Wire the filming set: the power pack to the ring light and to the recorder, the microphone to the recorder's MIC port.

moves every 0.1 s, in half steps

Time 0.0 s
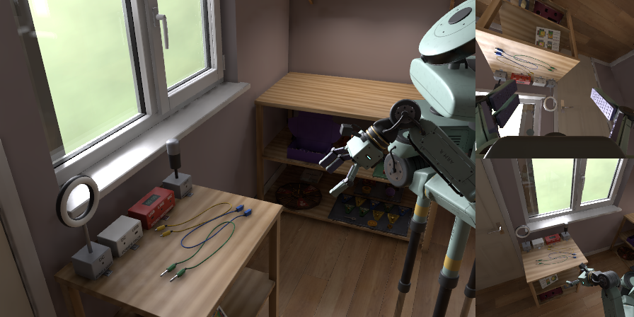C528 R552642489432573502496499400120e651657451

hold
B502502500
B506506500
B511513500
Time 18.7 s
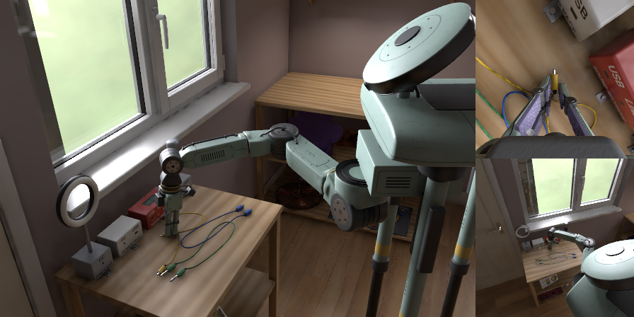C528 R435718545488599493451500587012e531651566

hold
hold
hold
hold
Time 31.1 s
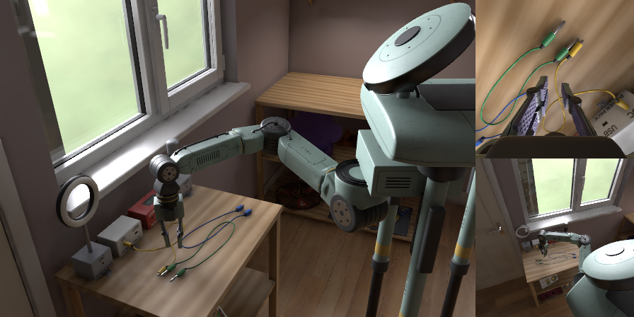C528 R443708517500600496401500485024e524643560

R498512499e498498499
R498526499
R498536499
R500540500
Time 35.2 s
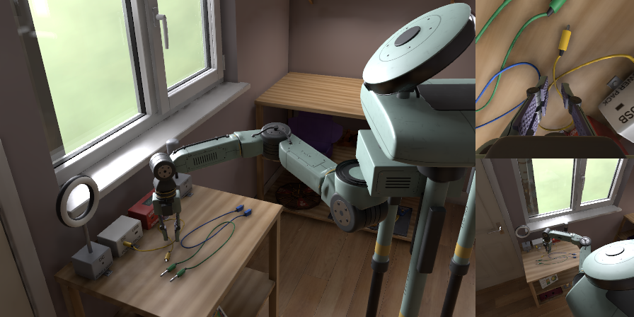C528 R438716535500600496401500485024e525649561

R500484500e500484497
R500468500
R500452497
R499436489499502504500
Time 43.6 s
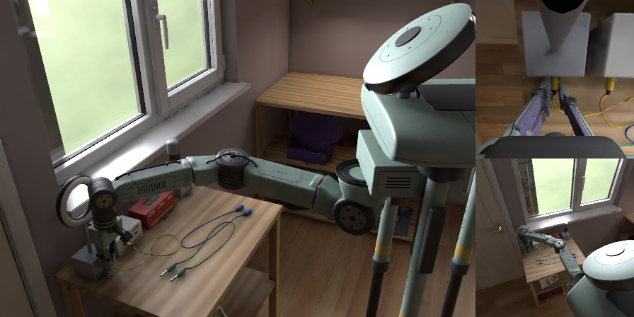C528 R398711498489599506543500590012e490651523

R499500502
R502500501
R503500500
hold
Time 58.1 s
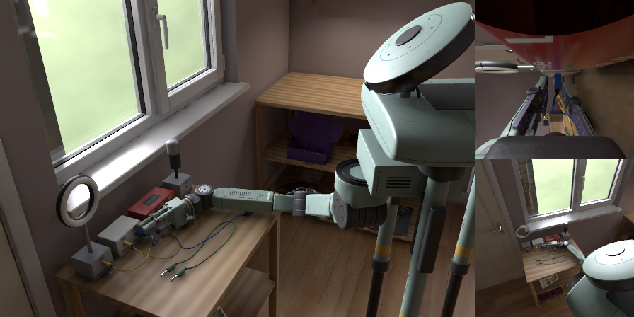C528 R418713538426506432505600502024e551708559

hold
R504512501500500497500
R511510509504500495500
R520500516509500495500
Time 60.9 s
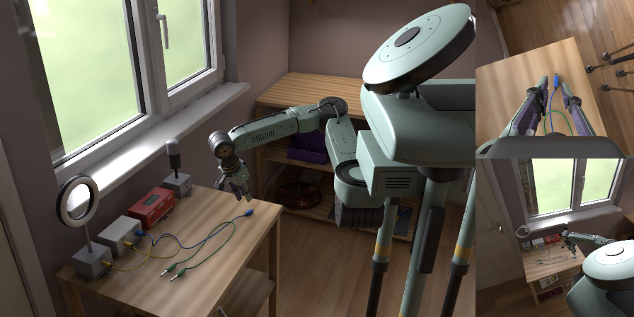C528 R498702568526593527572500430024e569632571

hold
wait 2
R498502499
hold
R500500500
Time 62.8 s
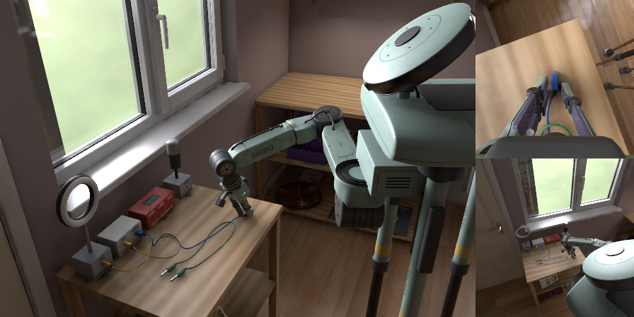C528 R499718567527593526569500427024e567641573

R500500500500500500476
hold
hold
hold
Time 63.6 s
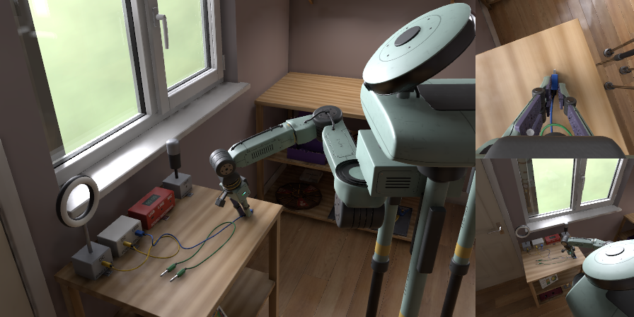C528 R499718567527593526569500427011e567641573

R500496500
R500486500
R500470500502498501500
R494450498503494502500
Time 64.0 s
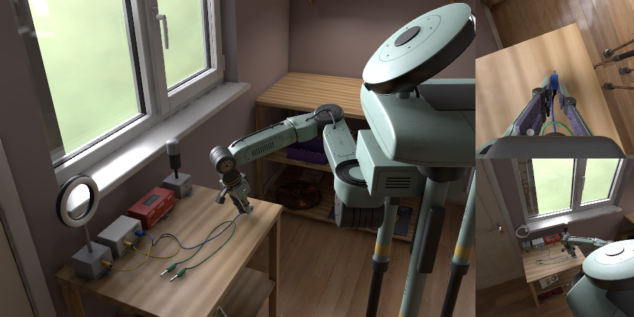C528 R499714567526593527570501428011e568639573

R483438492507484511500
R458438482515460527500e526462490
R436446475520438539500e542472492
R427458473520430549500e562500498
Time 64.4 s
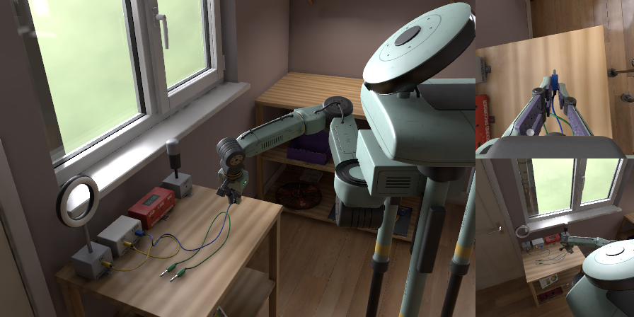C528 R488701563495591541587525456011e573632571

R423470472512426555500e583536504
R423482475504426556500e598572508
R422490480496426558500e599602504
R419498480487426559500e592626499
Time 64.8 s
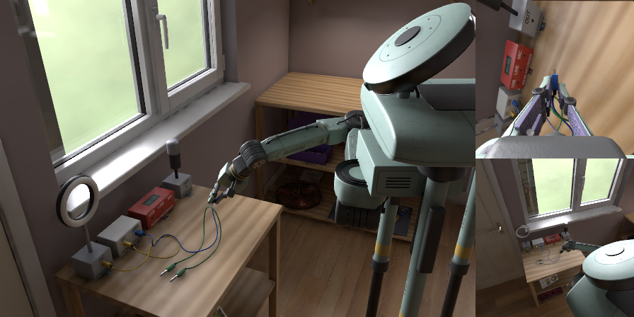C528 R472698558441577524580560503011e591645572

R421504481482430555500e566626496
R430508486481440546500e535604494
R436510491479446540500e505594497
R441514494474452533500e475612496
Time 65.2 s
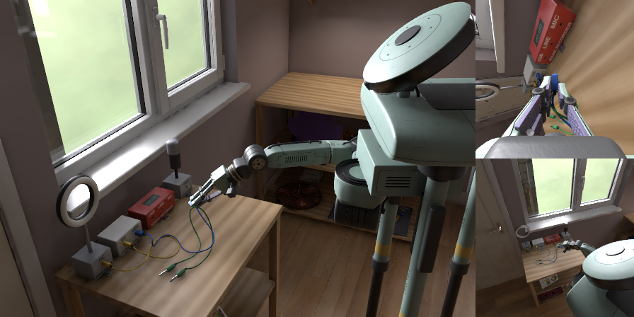C528 R458699555418555484552583522011e598667572

R438516495471454531500
R435520492471454528500
R439524490472456523500
R441530492472462519500
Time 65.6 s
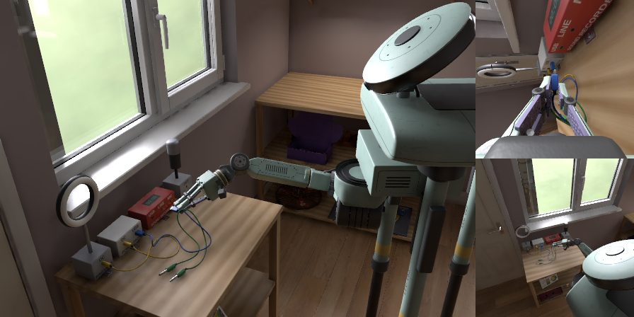C528 R444703554422532447529595515011e583696568

R440536496472466516500
R449538501476478512500
R465534506484490508500
R479526507492500504500
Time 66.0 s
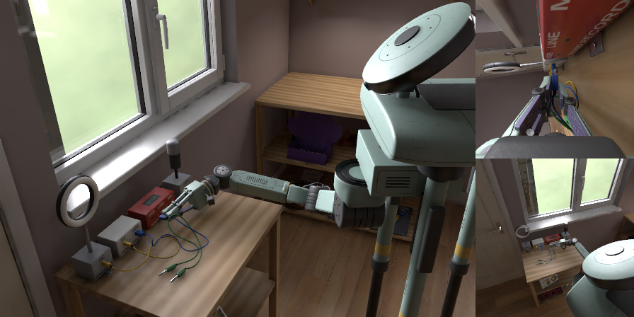C528 R435711554428517432519598504011e563707563

R488516506496502502500e490506497
R493510505
hold
hold
hold
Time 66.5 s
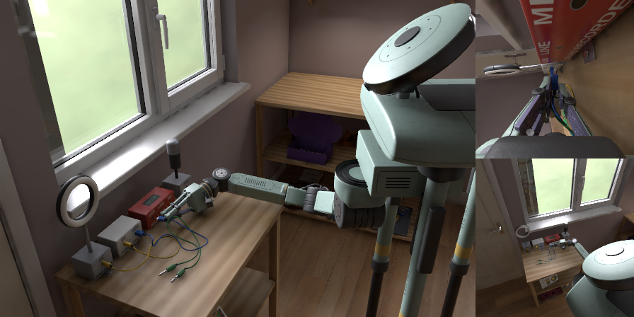C528 R434713555428516433519598503011e562707562

hold
R496504502498500506500
R489508504495500509500
R486508505494502508500
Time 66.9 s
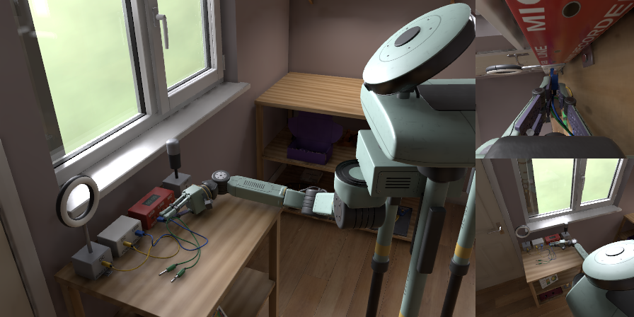C528 R432714555427511432515599500011e560709561

R487502507495502506500
R489502507496502505500
R488502506498500503500
R491500505498500503500
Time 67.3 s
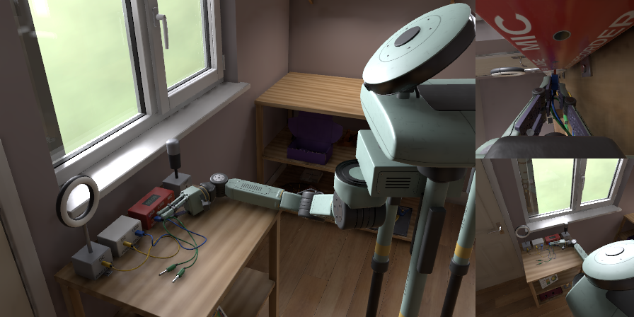C528 R430714557427507432512599498011e557711560

R492500504
R495502503500502503500
R493500502
R495500503500502503500
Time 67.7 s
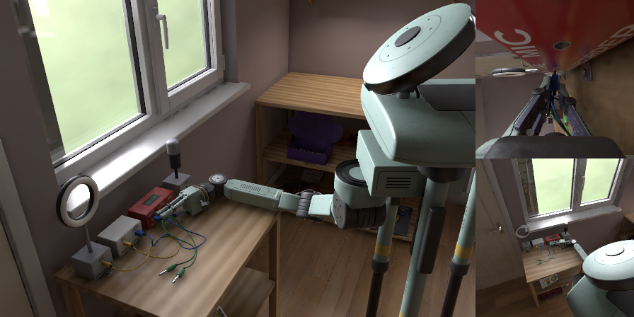C528 R429714557426506433510599498011e556711559

hold
R496500502
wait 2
R493500502500502503500
R490502503503502505500
R488502503503502505500
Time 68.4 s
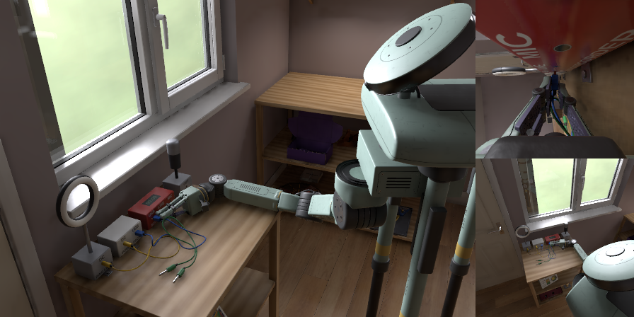C528 R429714557427506432509600499011e555711559

R485504503503504505500
R483504505
R479504507503504502500
R478502508503502502500
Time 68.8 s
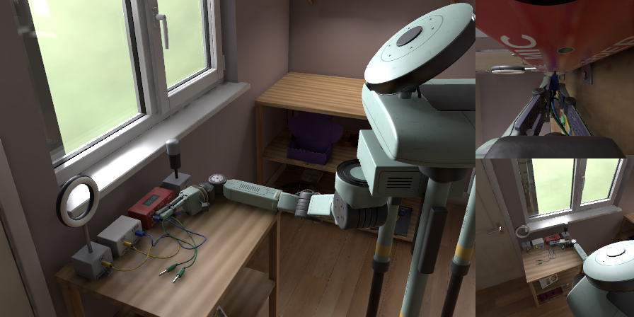C528 R429715558427506432506600502011e554711559

R477502510
R477502507
R475500506500508500500
hold
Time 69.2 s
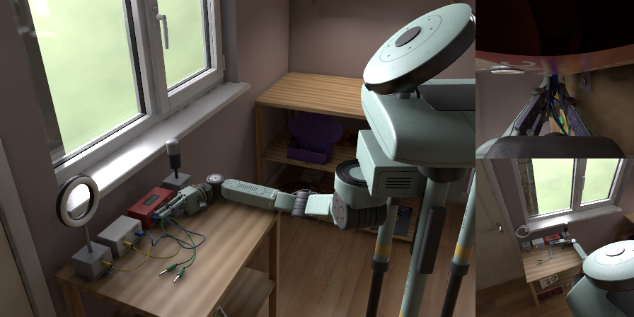C528 R427715558428505431506600502011e552710559

R481500505
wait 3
R488500503
R493500499
R498500499500504500500e510498503
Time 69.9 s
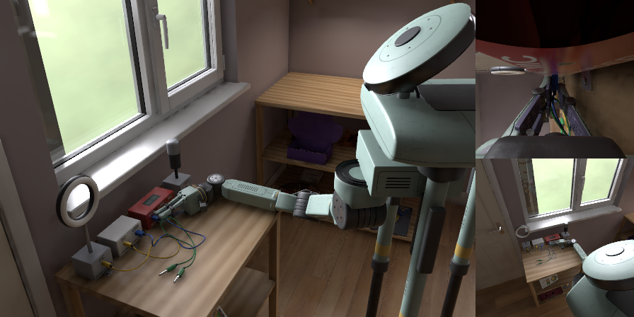C528 R427715558427506432506600502011e553710559

R501500496
hold
R501500498
R501500498
hold
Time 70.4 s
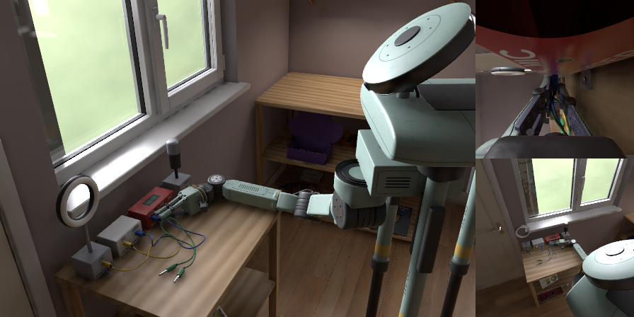C528 R428715558426505433506600502011e554710559

R501500498500498500513
hold
R501500498
hold
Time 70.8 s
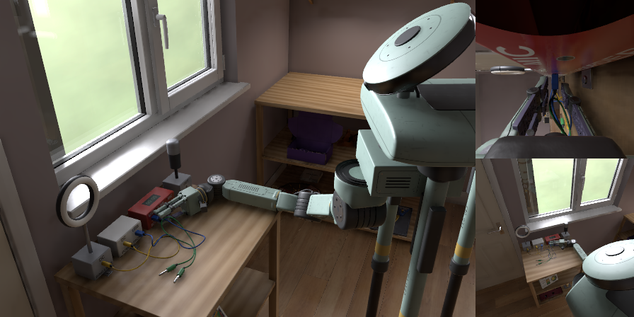C528 R428715558427505432506600502024e554710559

R502500501
R508498506501500498500
R515496514505500497500
R524494524508500496500
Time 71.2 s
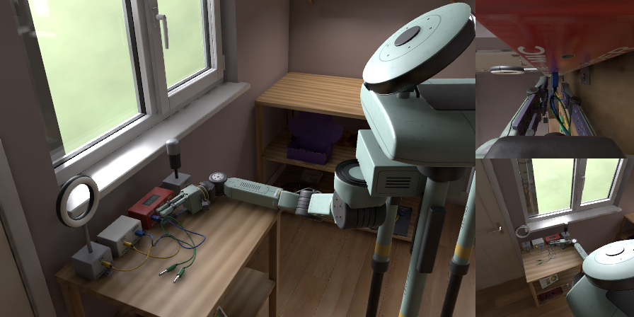C528 R430714560427508433507600504024e555710560

R533488529511500496500
R543470523522498492500
R544450512536498490500
R538444494549494493500e548428543
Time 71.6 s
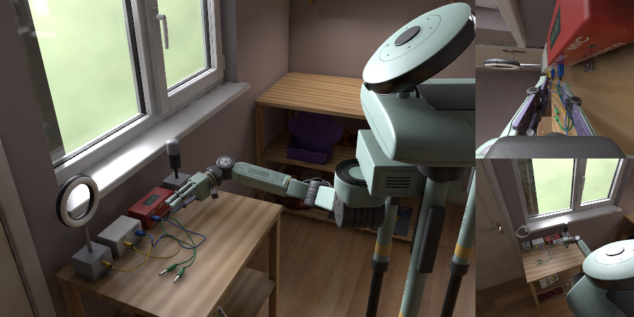C528 R439707564428525436512596524024e563703565

R527450478561488494500e534416541
R517464468571482497500e517410536
R512474461580476499500e507406531
R510484462582474498500e502406524
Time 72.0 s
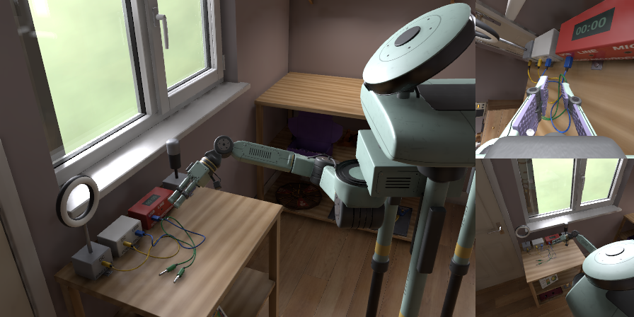C528 R442699556437559450507569572024e568685573

R506488459584476500500e495402519
R505492461578478498500e487398513
R506492459575480495500e484394508
R506494457572482493500e474398500
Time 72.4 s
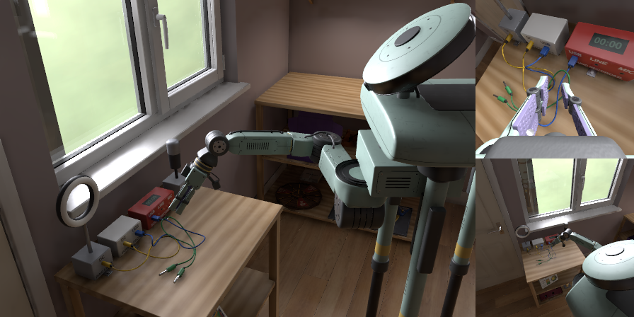C528 R444698548444581482494518598024e566663576

R507494449572480493500e461398492
R509496443567476489500e445402482
R512496433565470488500e434408474
R515496415555456488500e438426472
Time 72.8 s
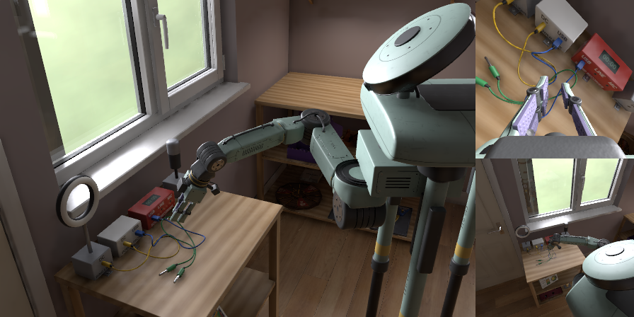C528 R446697534451586514474470592024e556642572

R520498394545438485500e442438470
R521500389529428472500
R518500392515426458500
R512500403496428446500
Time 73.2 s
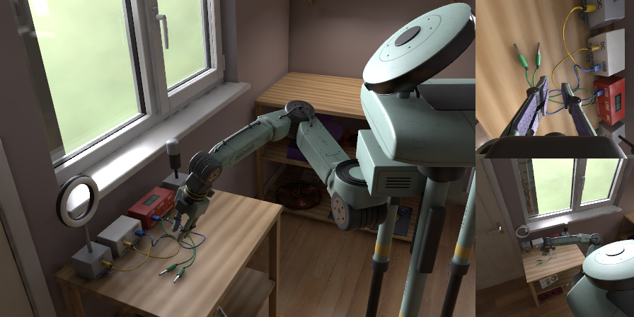C528 R450697511466594508425468558024e542632566

R509506421480438441500
R506520441476452453500
R502532461479468471500
R501530483489484489500
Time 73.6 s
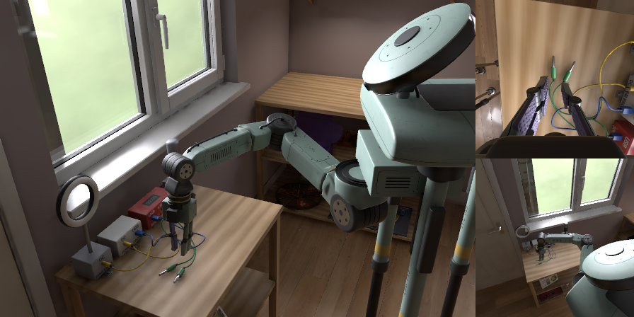C528 R451701500495599488406499533024e527641561

R501522496495496496500e493514499
hold
R500502500
R500500500500500500500
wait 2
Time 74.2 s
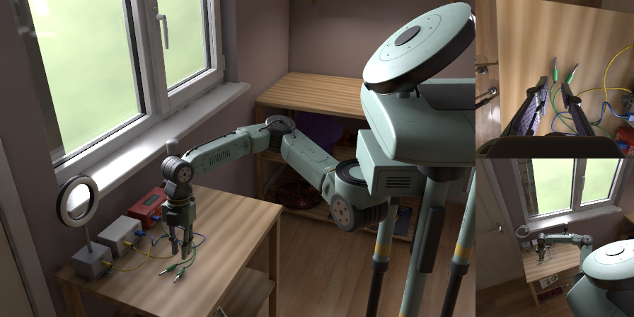C528 R451703500495599487405500533024e527642561

R500518500
R498536499
R498552499e496522502
R500558497e496522502
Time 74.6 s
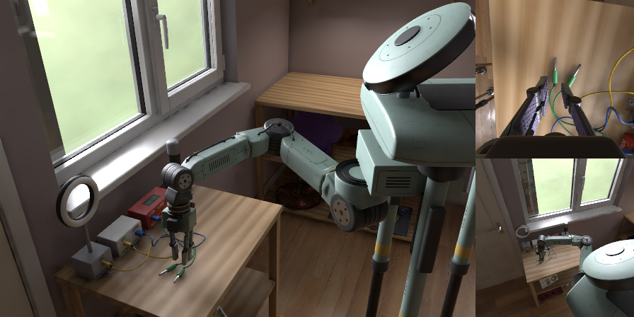C528 R450710500496599487405500533024e526646562

R501548498
R500536500
R499522502
R500512500
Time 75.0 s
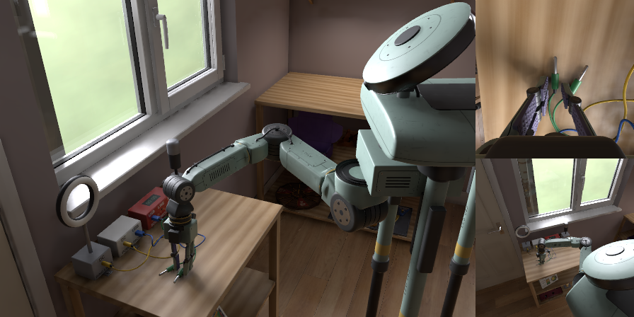C528 R450718500496599487405500533024e525650562

R500506500
hold
hold
hold
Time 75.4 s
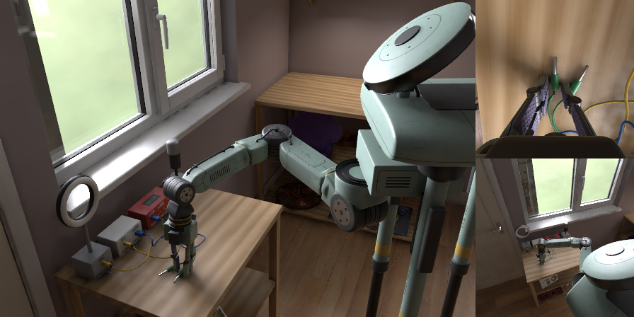C528 R450719500495599487405500533024e525650562

hold
hold
hold
R500500500500500500476
hold
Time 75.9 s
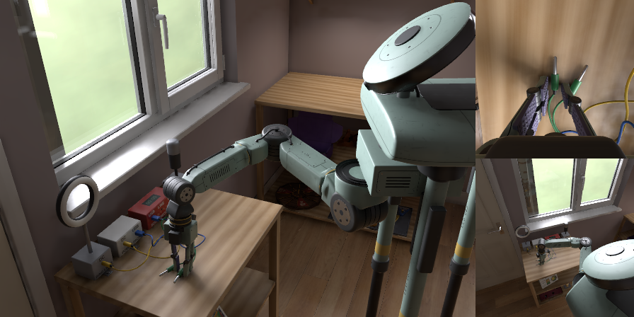C528 R450719500495599487405500533023e525650562

hold
hold
hold
hold
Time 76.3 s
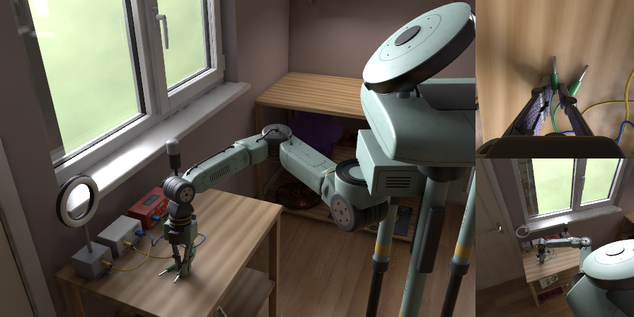C528 R450719500495599487405500533013e525650562

hold
hold
R500492500
R500480500
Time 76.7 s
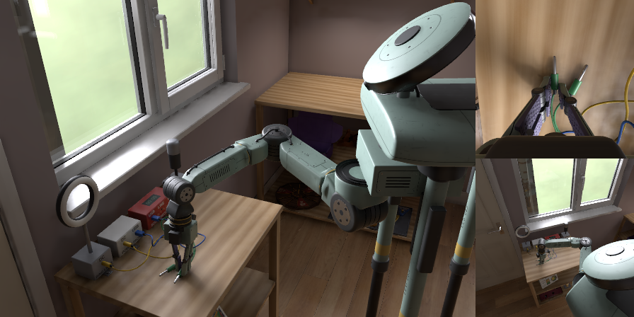C528 R450718500495599487405500533012e525650562

R503462502500504503500
R508444509503508505500e521464506
R523438528510518516500e550446517
R541444552517532531500e591440530
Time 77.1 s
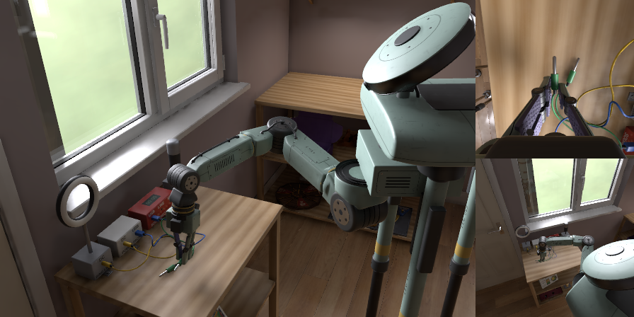C528 R453708502489599491408493539012e531643564

R556454572518544542500e624442536
R564460583515552545500e642450532
R567468590511556544500e644470524
R566476600503560538500e642494517
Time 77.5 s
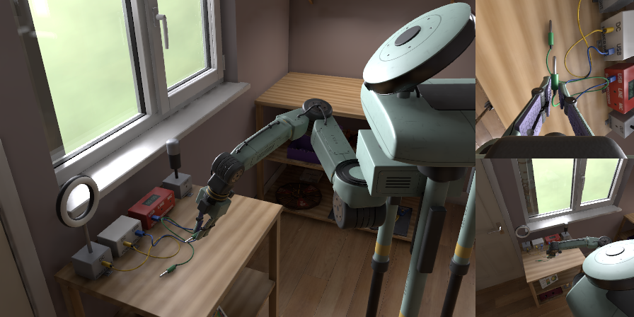C528 R466699520458590512436461566012e560633571

R562484609497562530500e632510509
R557494613491562521500e614518503
R546500617485562513500e591524497
R529506622478560506500e561526497
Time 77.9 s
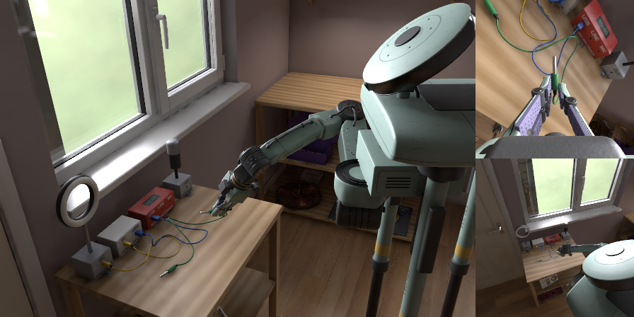C528 R478697544452583528480458589012e586637571

R508510623473556499500e527524501
R488514623471552495500e495522506
R472516610470544489500e464516510
R461518604470540487500
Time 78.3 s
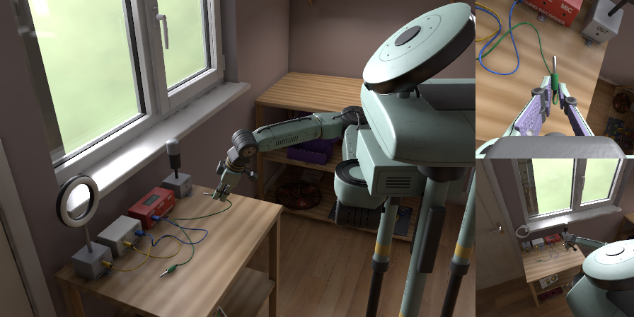C528 R477700569466591525514479597012e586641573

R454518598471534485500
R451520591474532485500
R451524586477530484500
R451528576481524485500e406516497
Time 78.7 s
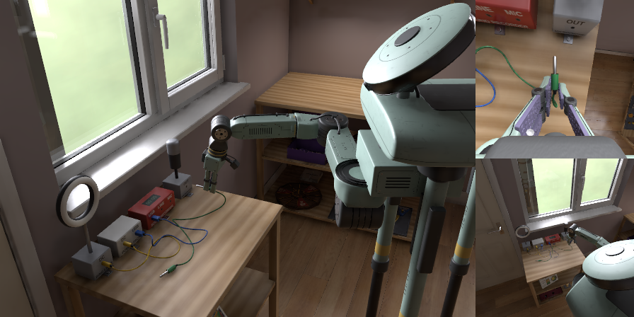C528 R467704590481598511537496593012e569647575

R456530560486518489500
R464530536494510495500
R476526517
R484518508
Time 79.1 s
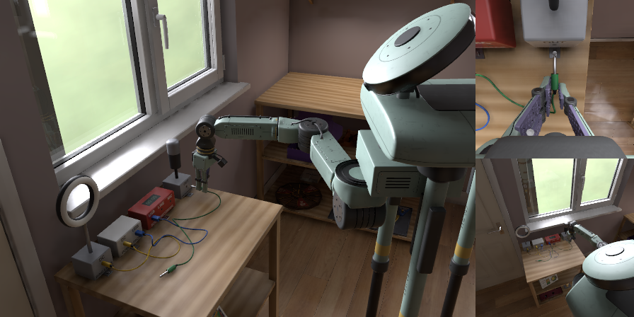C528 R460710599488599505545501589012e555651574

R492508504
R497502500
hold
hold
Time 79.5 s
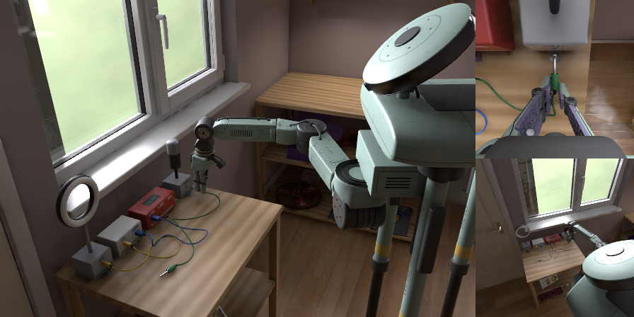C528 R459712599487599506544500590012e554651574

hold
R500500500
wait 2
R496502502
R493502505
R492502504
R491500505
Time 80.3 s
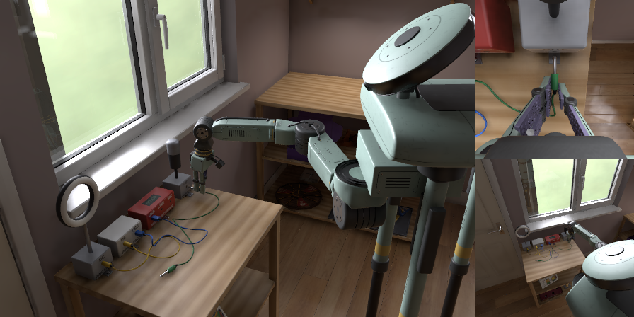C528 R458712600487599506544500590012e553652573

R489500504
R490500503
R491500505
R491500505
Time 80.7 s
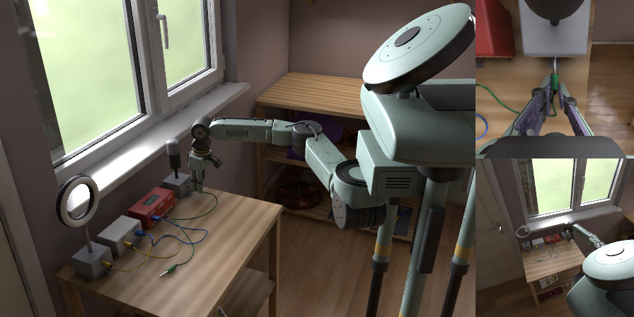C528 R456712601487599506544500590012e550652573

R487500507
R483502509
R483500509
R480500510
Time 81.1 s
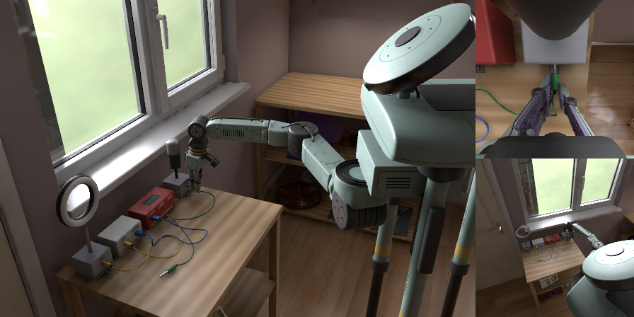C528 R453712602488599505544501590012e547653572

R479502511
R480502510
R479502511
R483502509
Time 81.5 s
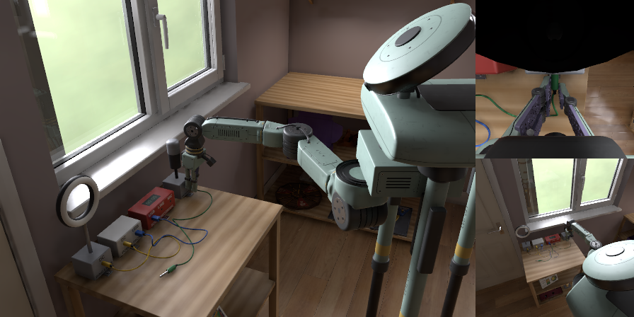C528 R450712604488599505544501590012e542653570

R487502507e488494496
hold
R488502506
hold
hold
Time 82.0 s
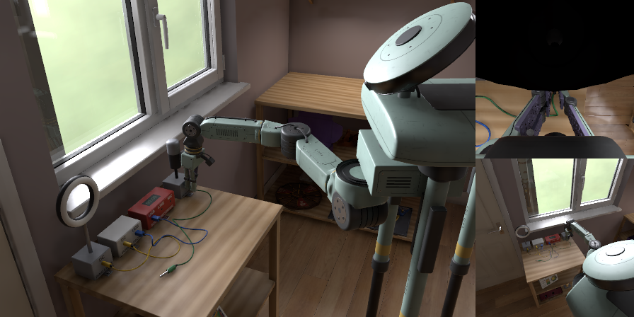C528 R449712604489599505544501590012e541653570

R492502504
R496502502
R500502500
R503500500
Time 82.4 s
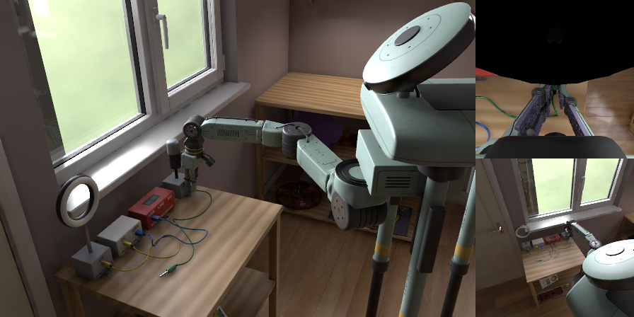C528 R449712604488599506544500590012e542652570

hold
hold
R503500500500500500512
hold
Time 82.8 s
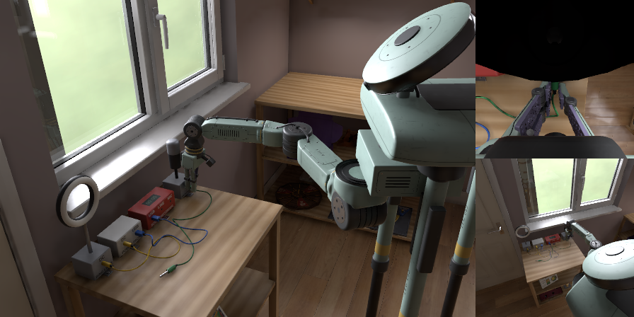C528 R449712604487599506544500590014e543653571

hold
R500500500
hold
hold
R501498498
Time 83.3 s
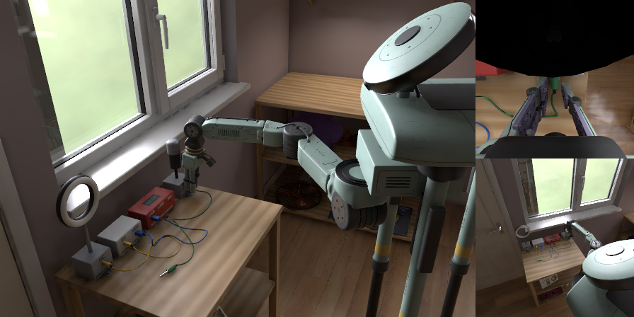C528 R450712604487599506544500590024e543653571

R504486498
R509472495
R512456481505496504500
R514450465511490509500
